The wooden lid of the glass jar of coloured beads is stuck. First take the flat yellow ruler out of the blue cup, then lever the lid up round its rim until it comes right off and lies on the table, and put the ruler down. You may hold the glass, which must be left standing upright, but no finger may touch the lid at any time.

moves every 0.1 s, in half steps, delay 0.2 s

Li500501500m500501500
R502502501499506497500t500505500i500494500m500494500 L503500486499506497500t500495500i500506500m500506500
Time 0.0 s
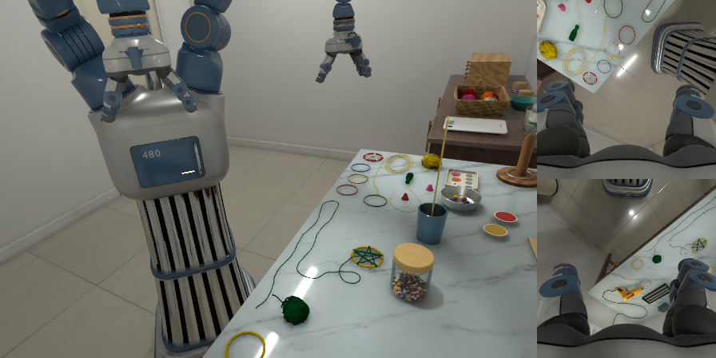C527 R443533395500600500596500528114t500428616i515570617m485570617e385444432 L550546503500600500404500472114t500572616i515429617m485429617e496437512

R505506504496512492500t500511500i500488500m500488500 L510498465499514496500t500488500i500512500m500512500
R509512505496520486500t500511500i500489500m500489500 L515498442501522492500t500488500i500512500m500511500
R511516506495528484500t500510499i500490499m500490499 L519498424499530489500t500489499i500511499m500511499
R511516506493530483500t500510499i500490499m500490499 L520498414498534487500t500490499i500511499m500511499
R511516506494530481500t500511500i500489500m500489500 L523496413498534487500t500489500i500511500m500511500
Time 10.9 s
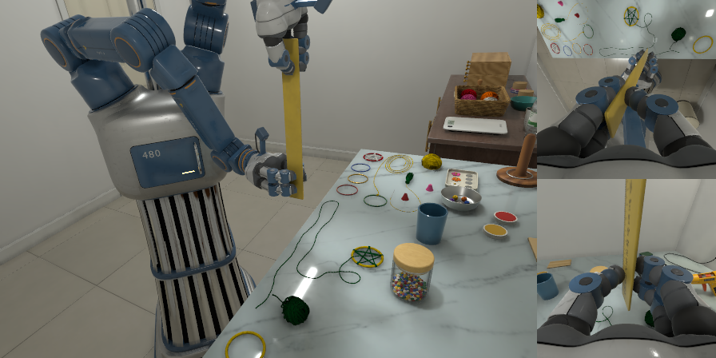C527 R506578401570500428428500430007t500487616i515517617m485517617e435508430 L507520398514596525453528416000t500508615i515490620m485490620e481447457

Rt500501499i500492500m500492500
Ri500492498m500495499
Rt500513492i500490494m500489494 Lt500481484i500520487m500520486
Rt500523481i500482487m500482487 L500500500t500493495i500507496m500508496
Rt500529472i500476481m500476481 L503500499t500501500i500499499m500499499
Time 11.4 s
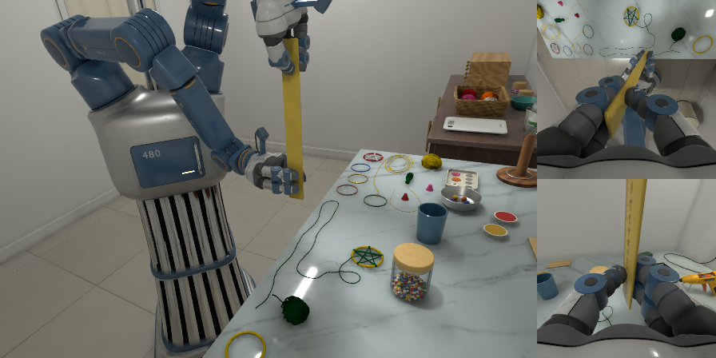C527 R506578401570500428428500430000t500489617i515511621m485512621e435508430 L507520398514596525453528416000t500508615i515490620m485490620e481447457

R500498500t500527473i500476481m500476481 L515498492t500501500i500496499m500496499
Rt500525475 L530494485t500502500i500497497m500498497
L553492474498500499500t500502500i500496499m500496499
R499500502501500498500 L572496467493504496500t500508499i500495497m500494498
L568510479485508489500t500514500i500489499m500489498e525512502
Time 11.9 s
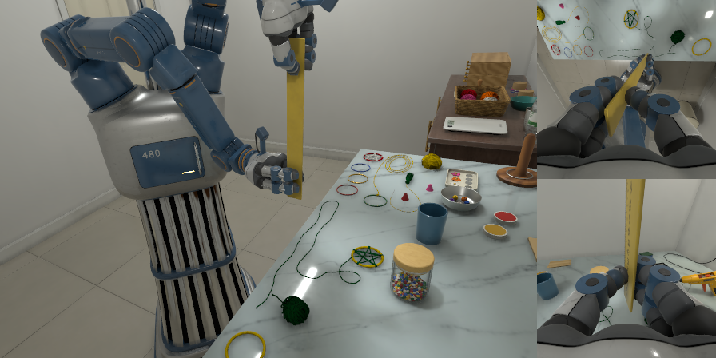C527 R506578401570501428428499430000t500492615i515510620m485511619e435508430 L510520397514596525453528416001t500510616i515487619m485486619e482449455

L557520494478512484500t500518500i500485499m500485499
R493494502508498496500 L542526506473516480500t500520501i500481500m500482500
R487490502517494493500 L532528513471516480500t500520500i500480500m500480500
R483490501526492492500 L525530515473514480500t500520500i500479500m500480500
R482488498533490490500 L525532515473514480500t500520500i500479500m500479500
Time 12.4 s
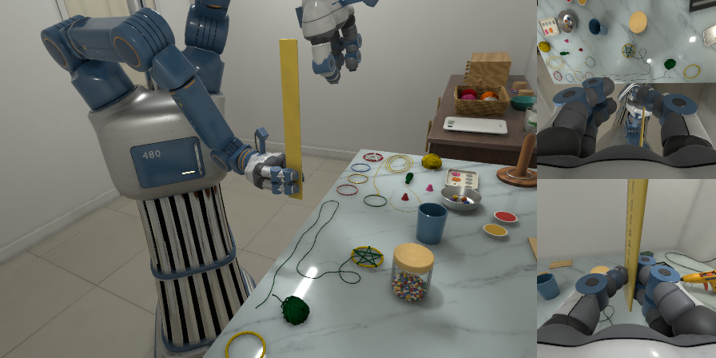C527 R505578401570501429429502430000t500492615i515510620m485511619e434508429 L527523392526596508448521417029t500526616i515474617m485474617e487450458

R485484495533490490500 L524532517473516480500t500520500i500479500m500479500
R487480494533490490500 L522532516472516482500t500520500i500479500m500479500
R493476489534490488500 L522532516472516482500t500518500i500480500m500482500
R497474484533490490500 L521534513472514482500t500514499i500488499m500488499e459490484
R501476484528490492500 L515536511477512486500i500494499e426502445
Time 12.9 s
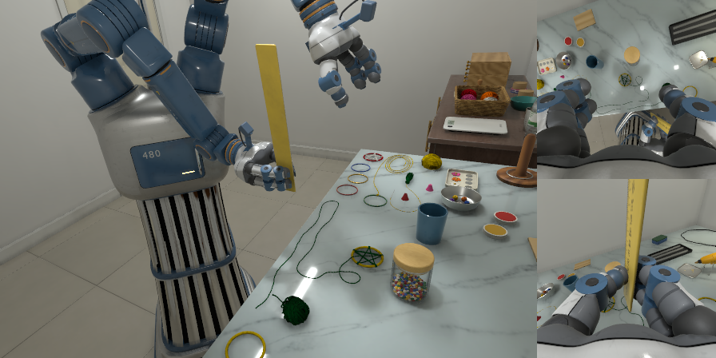C527 R501574400577514438437530429000t500492615i515511620m485511619e425498420 L534532396542588479440510421085t500554616i515446618m485446618e486442468

R503478486522492492500 L509528510484510490500e398520419
R502480488519494494500 L509522510486508491500t500502500e381548403
R505478485522494492500 L514514509483508488500e381576397
R510470478527492490500 L521514507477512482500e414594406
R513462475531488489500 L525526506472514478500e463596422
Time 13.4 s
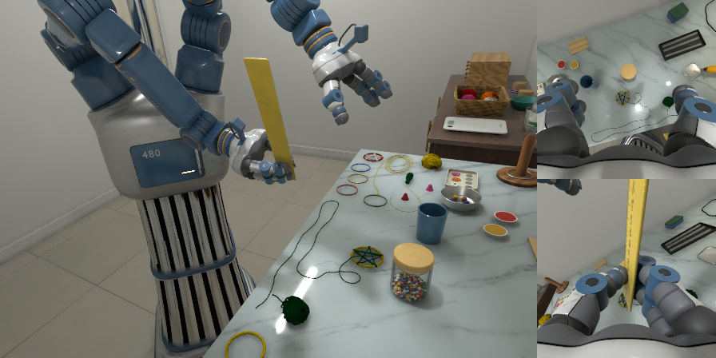C527 R501568396583523449445552434000t500492615i515511620m485511619e414491414 L538542400548577458432503427111t500568616i515434618m485434617e465446452

R515462473535488491500 L525536508472514478500e501588439
R516460472535490491500 L521542507472514478500e524580453
R516460472533490490500 L515546501471514480500e533584458
R514460471534488488500 L509544497475510481500
R514460471534488488500 L506534496482508485500
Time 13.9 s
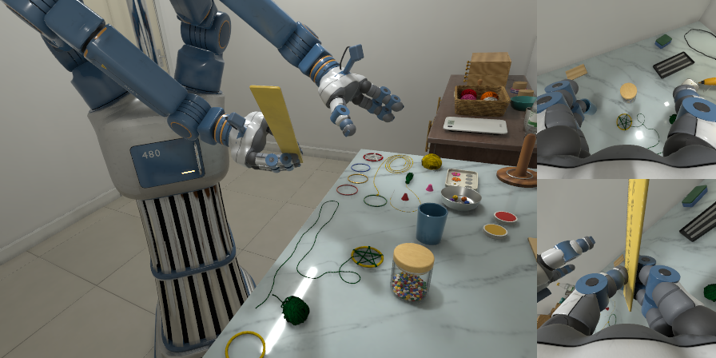C527 R505558389589528464457575449000t500493615i515511620m485511619e402488408 L544550402554554435423500436112t500568616i515434617m485434617e456470432

R513466473528490491500 L501520498490504492500
R510474482521494494500 L500506500495502496500
R503484491512496496500
R501492496 L499500502
hold
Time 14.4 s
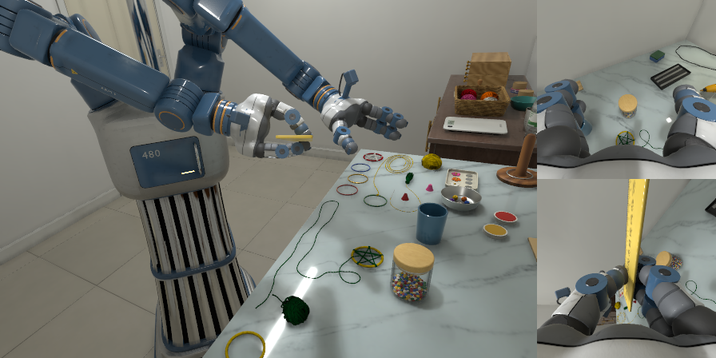C527 R509549381594528480467589470000t500493615i515511620m485511619e391496402 L545558401555537425419500441112t500568616i515434617m485434617e461485427

hold
hold
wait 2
R499498502
hold
hold
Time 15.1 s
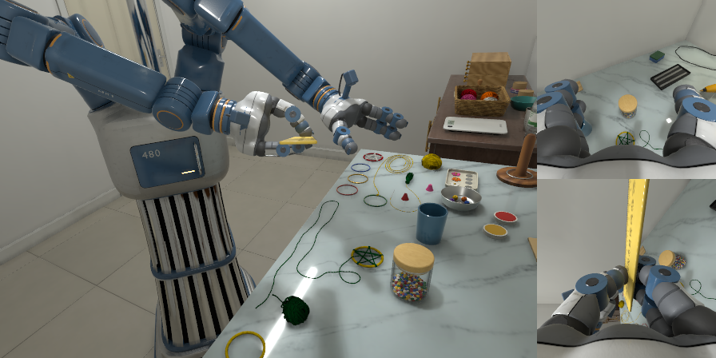C527 R509548381595527482469590471000t500493615i515511620m485511619e389498401 L545558401555537425419500441112t500568616i515434617m485434617e461485427

hold
R499500502i500475480 L499500502
R499508502e504504501 L499508502e498510499
R499518502e504514501 L500518500e498520499
R500528500e502528501 L500528500e500528500
R500536500e500536500 L500536500e500536500
R500546500e500546500 L499544502e503544499
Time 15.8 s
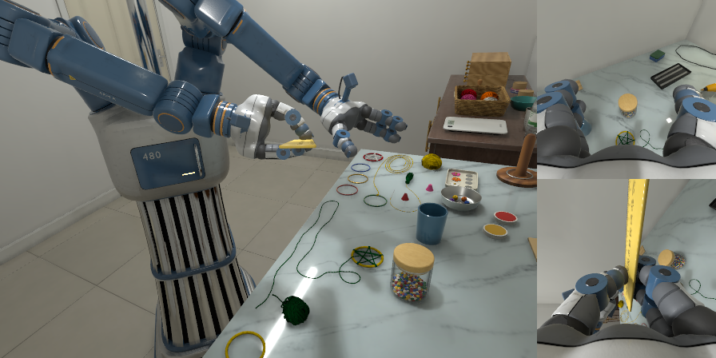C527 R509550381595527482469590471000t500493615i515511620m485511619e390500402 L545560401555537425419500441112t500568616i515434617m485434617e461487427

R500546500e500546500 L499546502e503544499
R499542502e500544500 L500544500e503542499
R499538502e500538500 L500538500e500538500
R499536502e500536500 L499534502e498536499
R500534500e500536500 L499534502e498536499
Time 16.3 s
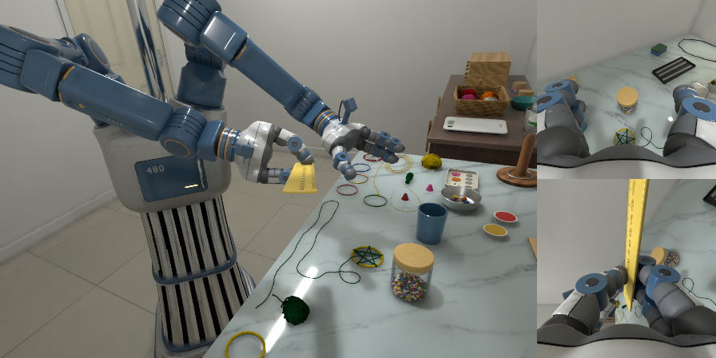C527 R509562381595527482469590471000t500493615i515511620m485511619e390512402 L545572401555537425419500441112t500568616i515434617m485434617e461499426

R500534500e500534500 L500534500e500534500
R499534502e500534500 L500534500e500534500
R499534502e500534500 L500534500e500534500
R500534500e500536500 L499534502e500536500
R500534500e500536500 L499534502e500536500
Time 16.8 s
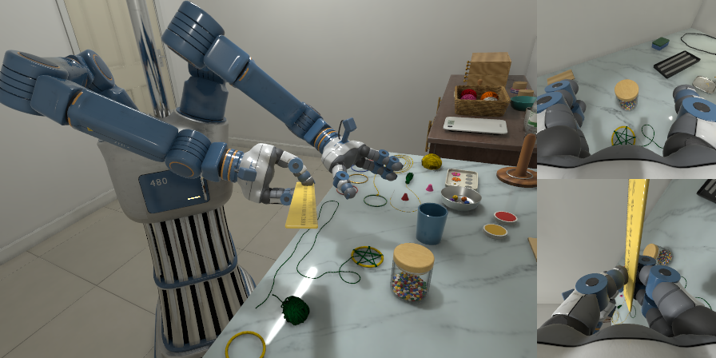C527 R509572381595527482469590471000t500493615i515511620m485511619e390522402 L545582401555537425419500441112t500568616i515434617m485434617e461509426

R499534502e500536500 L500534500e500534500
R499534502e500534500 L500534500e500534500
R500534500e500534500 L499534502e500534500
R500532500e500534500 L499534502e500534500
R499532502e500532500 L500532500e497534501
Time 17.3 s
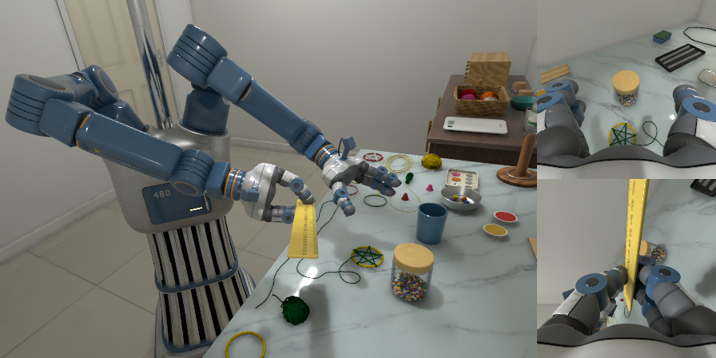C527 R509582381595527482469590471000t500493615i515511620m485511619e390532401 L545592401555537425419500441112t500568616i515434617m485434617e461519426

R499536502e500536500 L500536500e497536501
R500540500e500540500 L499538502e499540502
R500542500e500542500 L499542502e500542500
R500542500e500542500 L500542500e500542500
R499538502e500540500 L500538500e498540499
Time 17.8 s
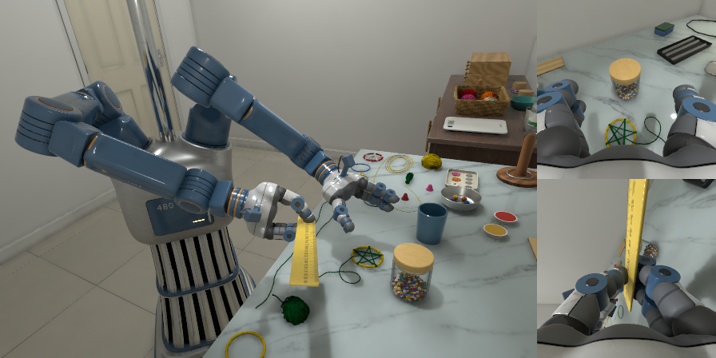C527 R509592381595527482469590471000t500493615i515511620m485511619e390542402 L545603401555537425419500441112t500568616i515434617m485434617e461529426

R499532502e500532500 L500532500e497534501
R500520500e499524502 L499522502e495526503
R500512500 L499512502
hold
hold
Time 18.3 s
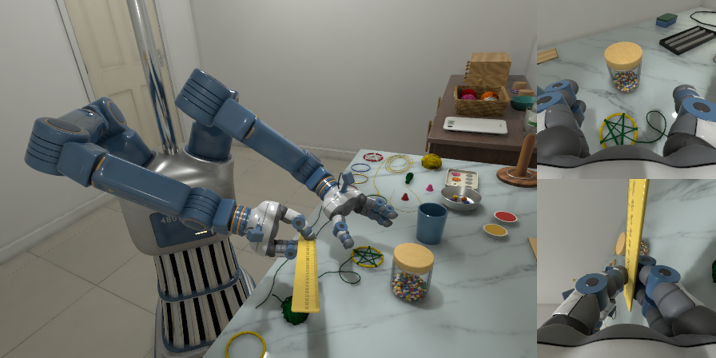C527 R509602381595527482469590471000t500493615i515511620m485511619e390552402 L545612401555537425419500441112t500568616i515434617m485434617e461540427

hold
hold
hold
L511512493498506499500t500495500i500505500m500505500
L525526483494514498500
L536538474492520497500t500495500i500505500m500505500
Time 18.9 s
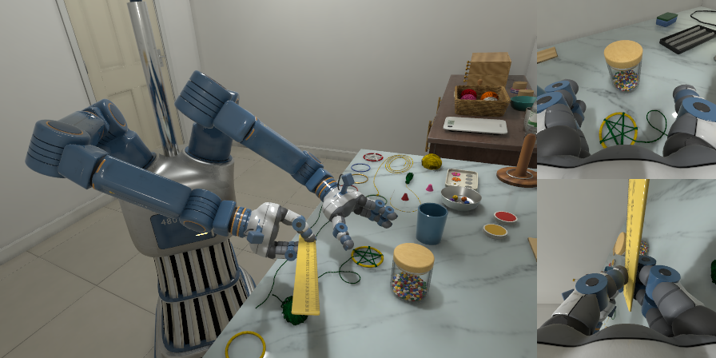C527 R509603381595527482469590471000t500493615i515511620m485511619e390553402 L545613401555537425419500441112t500568616i515434617m485434617e461540427

L542542470491524495500t500495500i500504500m500505500e566572499
R499498502 L539542467491522495500t500495500i500504500m500505500e562574504
L535536465492518497500t500495500i500504500m500505500e550556508
L529526463496512499500t500496500i500504500m500505500e537544508
L522516461499506497500t500496500i500504500m500505500
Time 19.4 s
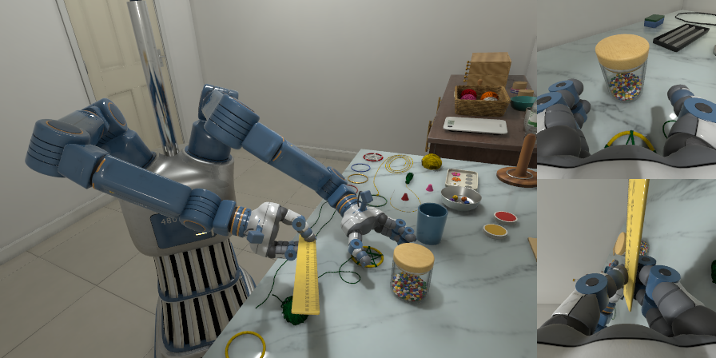C527 R509602381595527482469590471000t500493615i515511620m485511619e390552402 L555623393541530414410500457097t500561616i515440618m485441617e476555426

L517512461t500496500i500505500m500505500
L514510465500500500500t500496500i500505500m500505500
L511506472t500496500i500505500m500505500
L508504482t500495500i500505500m500505500
Li500505500m500505500
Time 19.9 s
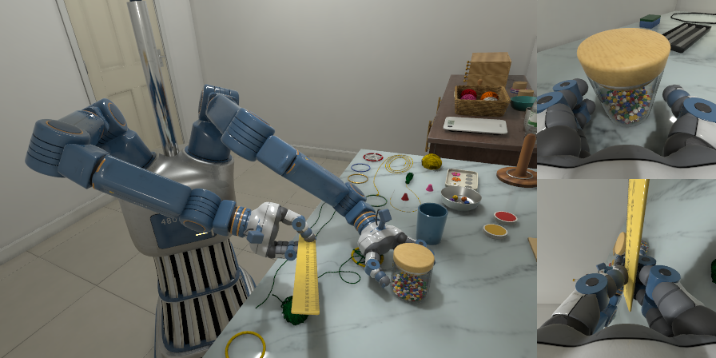C527 R509603381595527482469590471000t500493615i515511620m485511619e390552402 L561628383536528411407500462085t500555616i515446617m485448617e483562428

Lt500495500i500505500m500505500
Lt500495500i500505500m500505500
Lt500495500i500505500m500505500
Lt500495500i500505500m500505500
Lt500501500i500505500m501500500
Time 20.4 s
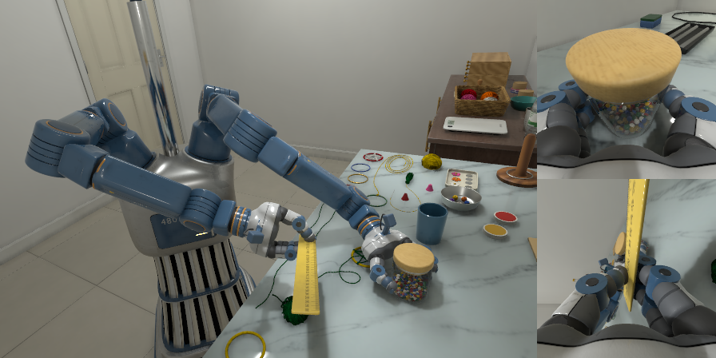C527 R509603381595527482469590471000t500493615i515511620m485511619e390552402 L562629380536528411407500462073t500549616i515453617m485454617e483563429

Lt500495500m500504500
L500500500t500482497i500513498m500514498
Lt500470491i500522495m500523495
Lt500468489i500525493m500526493
Lt500468488i500527492m500528492
hold
L499496502
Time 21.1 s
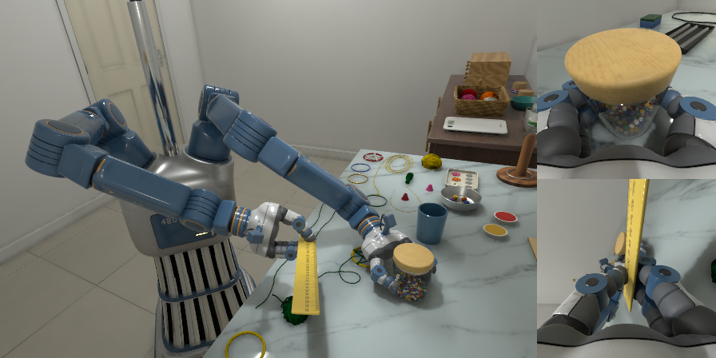C527 R509603381595527482469590471000t500493615i515511620m485511619e390552402 L562629380536528411407500462066t500545616i515456617m485456617e483563429

L499484502
L498470506e492482497
L495458521498502499500e492478497
R501500503 L490456541498504499500e490468499
R516502508500500500500 L483468562500506500500e497472501
R535508516503498499500 L479488582500506500500e508492503
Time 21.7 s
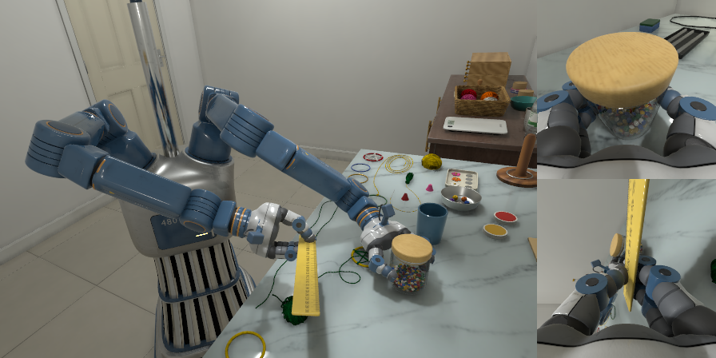C527 R509603381595527482469590471000t500493615i515511620m485511619e390553402 L561623384536528411407500463066t500545615i514456617m484456617e482560428

R554510522503496499500t500524476i500474479 L478498592498508499500e513502504
R565514526503496499500 L478500592500508500500e524504510
R568518529503496499500 L477500594500508500500e526508511
R569510527503496499500 L476496591498508499500e527514509
R566512529503496499500 L476496591500508500500
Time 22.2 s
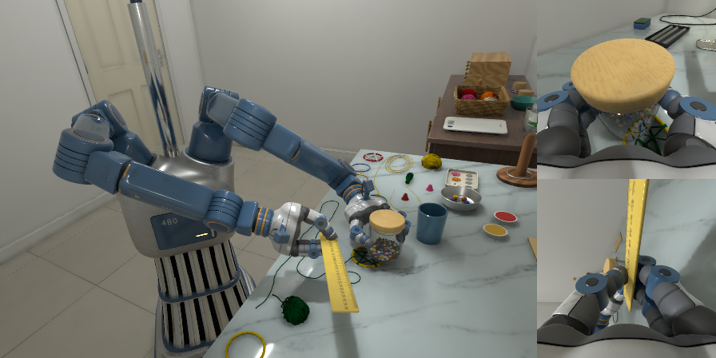C527 R522606386595526485470591472000t500493615i515511620m485511619e399558404 L555620406530528409405500469066t500545615i514456617m484456617e484557429

R566516529503496499500 L476502589500508500500e552500526
R566518529503496499500 L482514572500508500500e556496529
R562514529503498497500 L487522551e549506529
R546514532503498499500 L492530529e539508524
R528512537503498499500 L496532511e533504522
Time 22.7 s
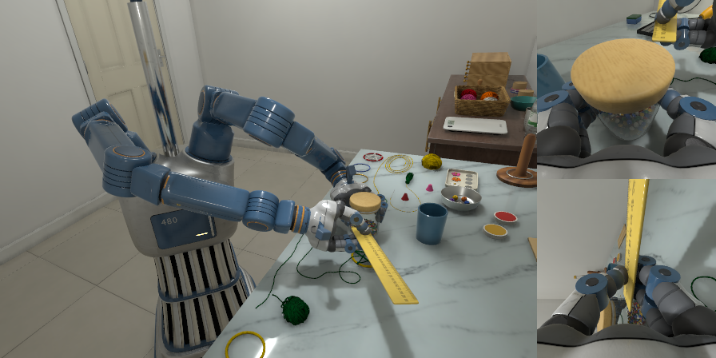C527 R541610394596526490473593474000t500493615i515511620m485511619e415572412 L550622428524528407403500475066t500545615i514456617m484456617e495558434

R514506532503500499500 L499524504e524500517
R505504523 L499516504e515504511
R501502509 L499516504e510506508
hold
hold
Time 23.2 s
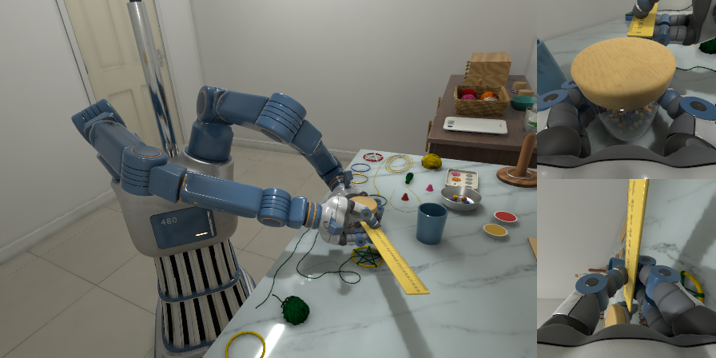C527 R547612401596525491473593476000t500493615i515511620m485511619e422575418 L549627431523527406403500476066t500545615i516456617m486456617e502558439

R500502500
R501502503
R502504513502500501500 L499514502502502501500
R502508524
R501510528503502499500
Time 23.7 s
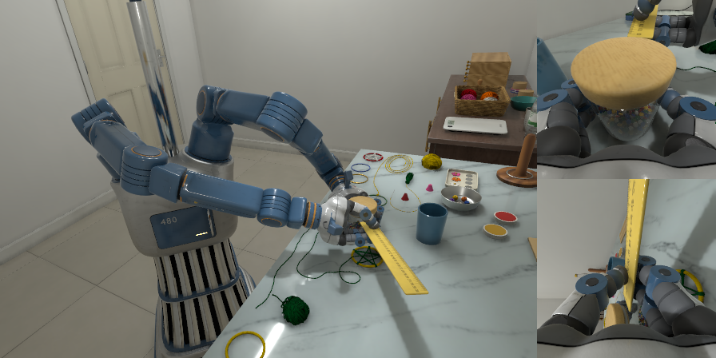C527 R547613402596525491473593476000t500493615i515511620m485511619e422575418 L549627431523527406403499476066t500545615i516456617m486456617e502557439

R503510528
R502506524
R501502515
R501498509502500501500
R503496509
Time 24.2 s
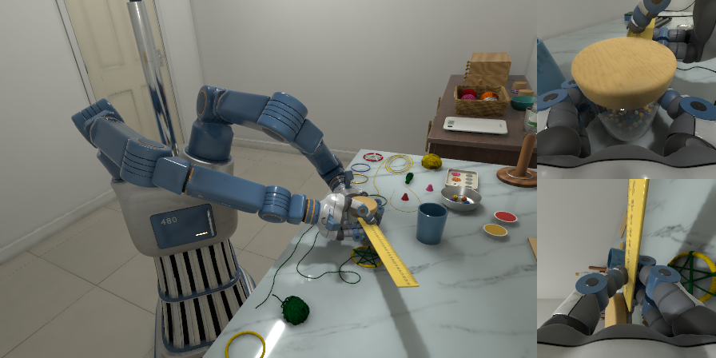C527 R547615409596525491474594478000t500493615i515510619m485511620e424571419 L549627431522527406403499477066t500545615i517456617m486456617e503558439

R503494509504500501500
R503494509
R502494507504498499500t500524477i499475480m500474480
R503496505506498500500
R503496505506500500500
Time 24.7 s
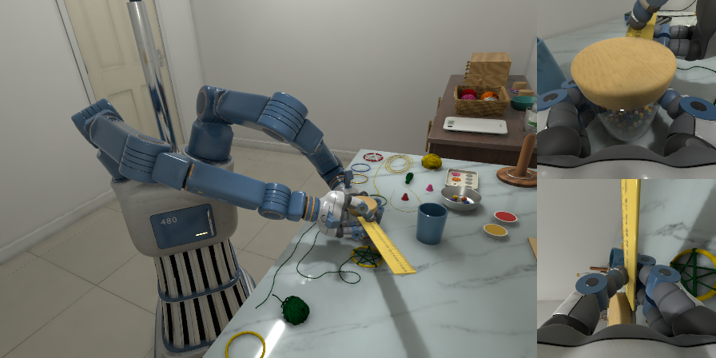C527 R547613410596525490473594480000t500493615i516510619m485512620e424568419 L549627431522527406403499477066t500545615i517456617m486456617e503558439

R503492505506500500500
R503492505
R503492505504500499500t500523478i499477481m499471478
R503492505506500500500
R503490503506498500500
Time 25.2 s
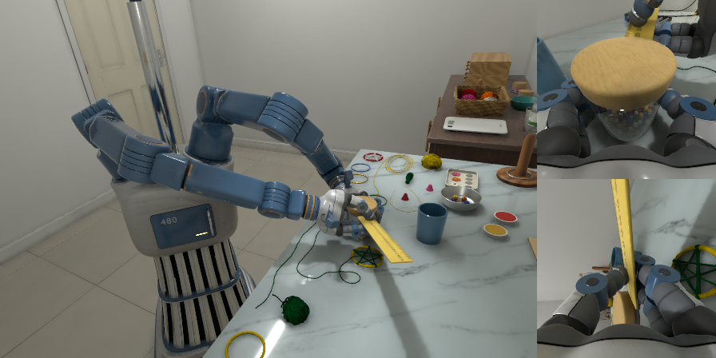C527 R547613410596526492473595483000t500493615i516509619m486514621e424568419 L549627431522527406403499477066t500545615i517456617m486456617e503558439

R503490503507498498500i498478483m497469477
R501494503i499476481m498472478
R502496501
R502494501 L498514499
hold
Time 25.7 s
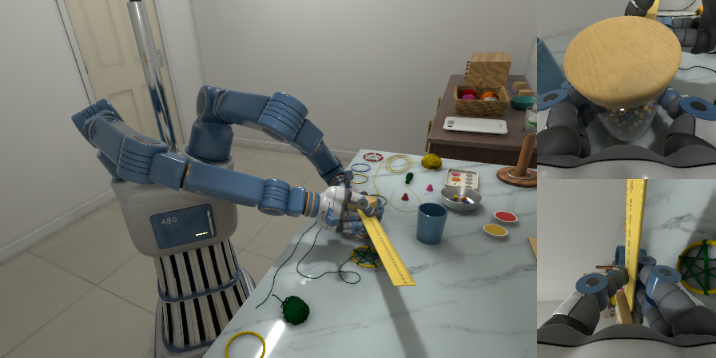C527 R547610411597525494474596487000t500493615i515510619m485511620e423568418 L549627431522527406403499477066t500545615i517456617m486456617e503558439

hold
hold
hold
hold
R503502497
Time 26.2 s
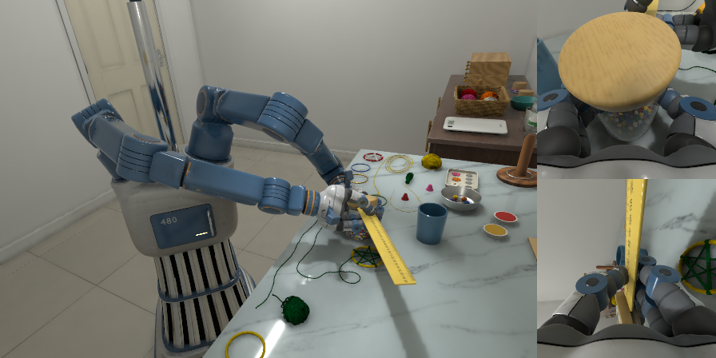C527 R547610411597525494474596487000t500493615i515510619m485511620e423568418 L549627431522527406403499477066t500545615i517456617m486456617e503558439

hold
hold
hold
hold
hold
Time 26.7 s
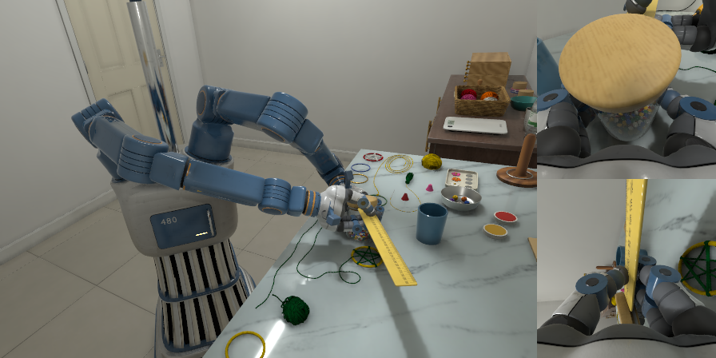C527 R547610411597525493474596487000t500493615i515511619m485511620e423568418 L549627431522527406403499477066t500545615i517456617m486456617e503558439

hold
hold
hold
hold
hold
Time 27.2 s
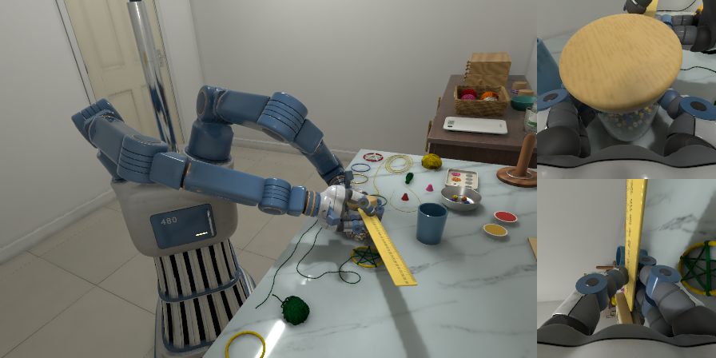C527 R547610411597525493474596487000t500493615i515511619m485511620e423568418 L549627431522527406403499477066t500545615i517456617m486456617e503558439

hold
hold
hold
hold
hold
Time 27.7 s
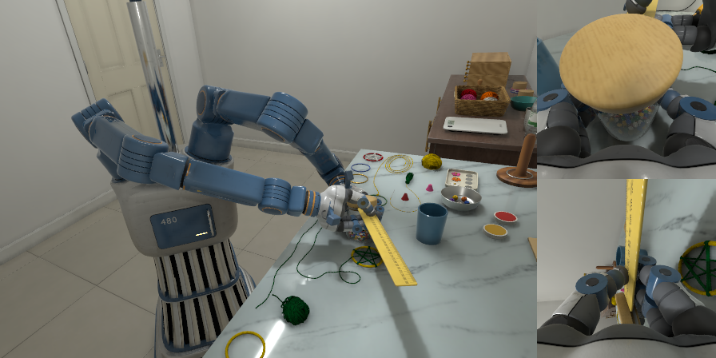C527 R547610411597525493474596487000t500493615i515511619m485511620e423568418 L549627431522527406403499477066t500545615i517456617m486456617e503558439

hold
hold
hold
hold
hold
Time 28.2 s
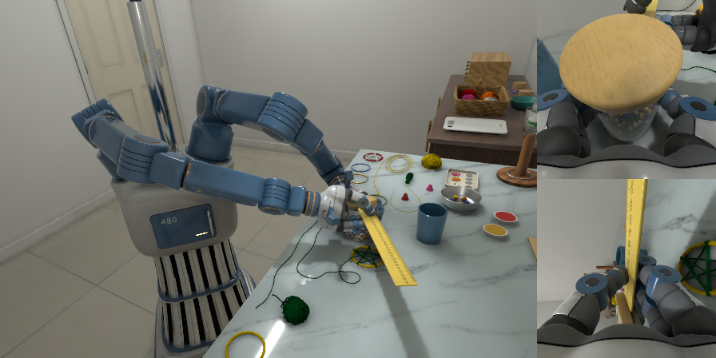C527 R547610411597525494474596487000t500493615i515511619m485511620e423568418 L549627431522527406403499477066t500545615i517456617m486456617e503558439

hold
hold
hold
hold
hold
